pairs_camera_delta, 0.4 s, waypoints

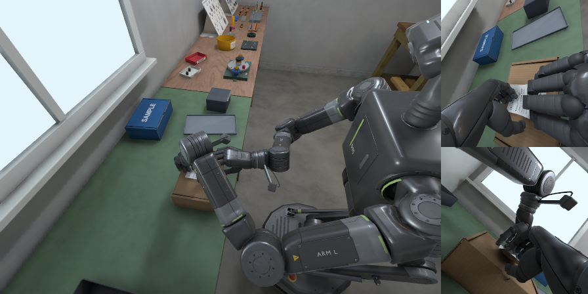R -19 83 706, -71 40 58, -70 -45 -55, 31, tips 15 21 124, 21 68 127, 4 66 125, -12 66 122, -28 67 109. L -91 94 717, 6 78 62, 50 51 -70, 51, tips 15 -13 124, 22 -78 125, 3 -80 125, -13 -81 122, -27 -83 109. Base. Camera 1489, 0 -67 -74

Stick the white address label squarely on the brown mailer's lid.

R: position x=+35 y=+3 z=-6 rotation rx=+0.1 ry=-0.2 rz=-0.3 grip=-5 thumb thumb_x=+0 thumb_y=+5 thumb_z=+0 index index_x=+0 index_y=-1 index_z=-1 middle middle_x=+0 middle_y=+0 middle_z=+0 ring ring_x=+0 ring_y=+2 ring_z=+0 little little_x=+0 little_y=+3 little_z=+0 | L: position x=+2 y=+12 z=+8 rotation rx=-1.9 ry=+0.8 rz=-0.7 grip=+9 thumb thumb_x=+0 thumb_y=+0 thumb_z=+0 index index_x=+0 index_y=-15 index_z=+0 middle middle_x=+0 middle_y=-3 middle_z=+1 ring ring_x=+0 ring_y=+1 ring_z=+0 little little_x=+0 little_y=+0 little_z=+0 | base forward=+0 left=+0 turn_left=+0.0
